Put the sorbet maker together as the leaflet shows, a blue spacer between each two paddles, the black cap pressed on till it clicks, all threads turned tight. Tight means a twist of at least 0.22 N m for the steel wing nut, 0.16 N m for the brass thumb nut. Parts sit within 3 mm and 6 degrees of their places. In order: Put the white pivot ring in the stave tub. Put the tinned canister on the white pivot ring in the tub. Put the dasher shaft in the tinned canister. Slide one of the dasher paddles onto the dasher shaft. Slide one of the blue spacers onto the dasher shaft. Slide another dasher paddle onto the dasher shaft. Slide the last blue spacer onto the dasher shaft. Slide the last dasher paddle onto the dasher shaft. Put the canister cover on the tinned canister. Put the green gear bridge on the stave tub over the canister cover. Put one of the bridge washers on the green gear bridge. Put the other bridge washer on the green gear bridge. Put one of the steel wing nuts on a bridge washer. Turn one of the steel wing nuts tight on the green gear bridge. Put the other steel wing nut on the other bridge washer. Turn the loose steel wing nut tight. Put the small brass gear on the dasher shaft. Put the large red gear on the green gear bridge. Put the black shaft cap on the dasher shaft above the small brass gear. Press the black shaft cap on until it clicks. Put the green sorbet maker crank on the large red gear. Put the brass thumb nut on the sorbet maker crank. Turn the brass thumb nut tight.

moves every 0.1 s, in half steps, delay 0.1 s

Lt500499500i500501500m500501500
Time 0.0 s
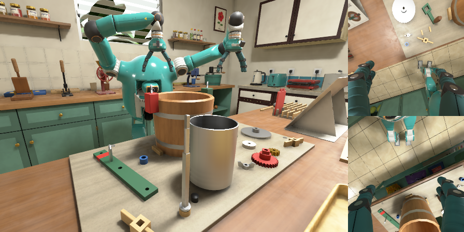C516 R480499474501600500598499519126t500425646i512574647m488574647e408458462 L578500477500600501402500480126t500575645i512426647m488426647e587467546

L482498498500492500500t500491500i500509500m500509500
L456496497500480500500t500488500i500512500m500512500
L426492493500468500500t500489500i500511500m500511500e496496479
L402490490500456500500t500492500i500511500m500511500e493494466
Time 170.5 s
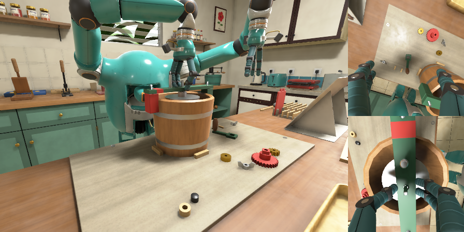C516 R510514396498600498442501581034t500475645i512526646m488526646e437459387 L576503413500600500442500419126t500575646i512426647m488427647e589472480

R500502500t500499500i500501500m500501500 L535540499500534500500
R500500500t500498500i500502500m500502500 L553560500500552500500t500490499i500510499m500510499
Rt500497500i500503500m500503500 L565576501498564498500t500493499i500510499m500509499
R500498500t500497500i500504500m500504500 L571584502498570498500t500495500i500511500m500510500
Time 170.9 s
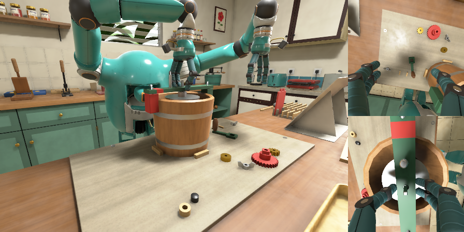C516 R510514396498600498442501581038t500472646i512528647m488527646e437459387 L583511413500600500424500434106t500562646i512439647m488438647e590474483

R500492500t500492500i500507500m500507500 L573584501500572500500t500495500i500512500m500511500
R500470500t500494500i500505500m500505500 L573586501500574500500t500494500i500513498m500512500
R500444500 L571586500498574498500t500493500i500512494m500511496
R491418496 L573586502498574498500t500492500i500513487m500511490
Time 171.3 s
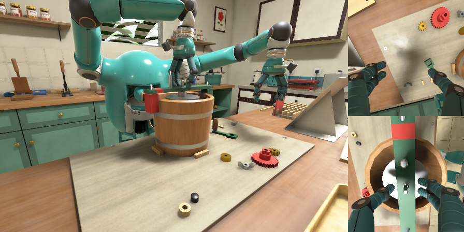C516 R510511396498600498442501581050t500466646i512533647m488533646e437458387 L599529413499600500402499482086t500555645i512453646m488452647e592479486

R475408491 L571584502498574500500t500491499i500512487m500513485
R443436478 L571584502498572498500t500491496i500511491m500511488e504514482
R409472465502500500500 L569582502498570498500t500491492i500510496m500511493
R390496457 L555566499500558498500t500491488i500509498m500510497
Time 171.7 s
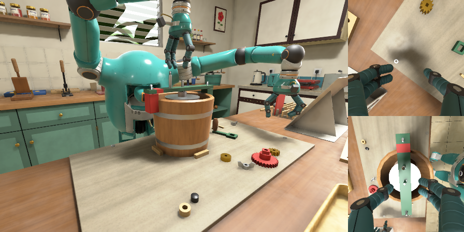C516 R504495394498600497442501581051t500465646i512534647m488534646e432452389 L614548414499600500406499535059t500544644i512470632m488468633e593483484

R390504457502500500500 L541548500500542498500t500489488m500506499
R392506460502500500500e390508478 L522526500498524498500t500490492m500505500
R393506462502500500500e391512486 Lt500492496i500502500
R391506462502500500500e393516493 Lt500494499
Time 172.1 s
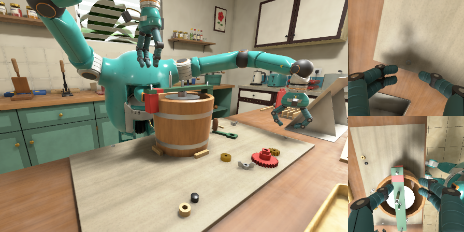C516 R480494385499600498442501581051t500465646i512534647m488534646e408453382 L624559413500600500423500563037t500531631i512478631m488477630e593487480

R392506458502500500500e396520499 L498498498500500500500t500495500
R394506458502500500500 L500498498t500495500
R394506460502500500500 L500500500t500495499i500502499m500502499
R394506460 Lt500500499i500501500m500501500
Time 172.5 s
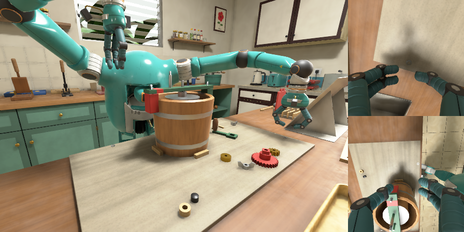C516 R457496376500600499442501581051t500465646i512534647m488534646e385457382 L624559413500600500423500564028t500524630i512479631m488479631e593487480

R394506460502500500500 Lt500499500i500499500
R394508460 Li500499500m500499500
R398512461e423520536
R422524470500500500500
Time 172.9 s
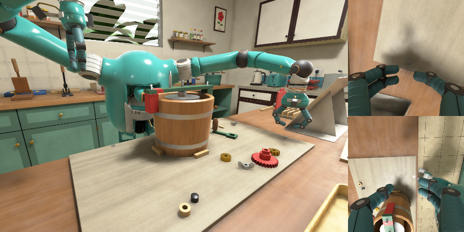C516 R433497367500600500442500581051t500465646i512534647m488534646e365464387 L624559413500600500423500564026t500522629i512479630m488479631e593487480

R449532481
R475524491
R493508496
hold
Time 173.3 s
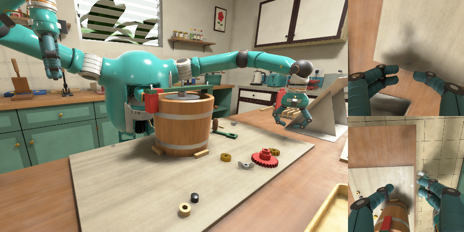C516 R420503362500600500442500581051t500465646i512534647m488534646e355467392 L623559413500600500423500564026t500522629i512479630m488479630e593487480

hold
L493520503
L487542504
L489550504
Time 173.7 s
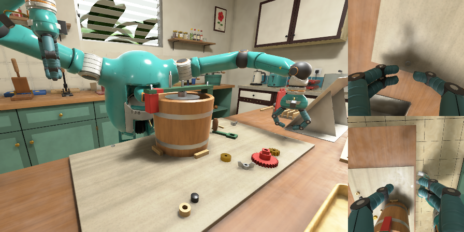C516 R420503362500600499442500581051t500465646i512534647m488534646e355467392 L623562414500600500423500564026t500522629i512479630m488479630e593487480

L494548501
L498538502
L500528500
L500516500
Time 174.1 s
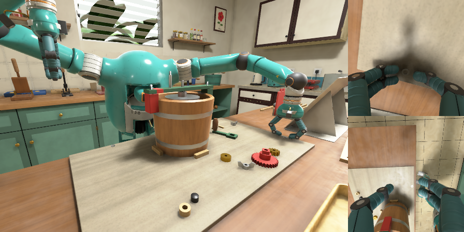C516 R420503362500600499442500581051t500465646i512534647m488534646e355467392 L621571414500600500423500564026t500522629i512479630m488479630e594490479

hold
Lt500500501
Li500500501
Lt500501501m500501501
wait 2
L500504500t500496501i500505501m500505501
L500502500i500505500
L500502502t500495500i500505500m500505500
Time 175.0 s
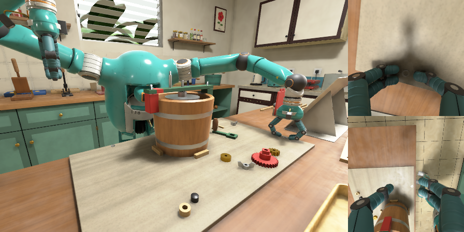C516 R420503362500600499442500581051t500465646i512534647m488534646e355467392 L622571414500600500423500564025t500522629i512480631m488480631e594490479

Lt500496500i500505500m500505500
Li500505500m500505500
Lt500497500i500505500m500505500
Lt500497500i500505500m500505500
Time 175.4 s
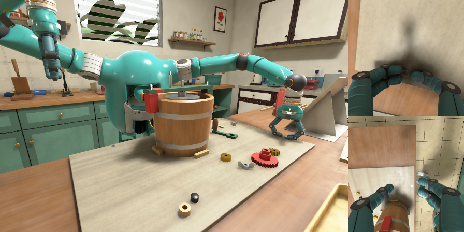C516 R420503362500600499442500581051t500465646i512534647m488534646e355467392 L621571414500600500423500564015t500517630i512486631m488485631e594490479

Lt500496500i500505500m500505500
Lt500496500i500505500m500505500
Lt500496500i500505500m500505500
Lt500498500i500504500m500502500
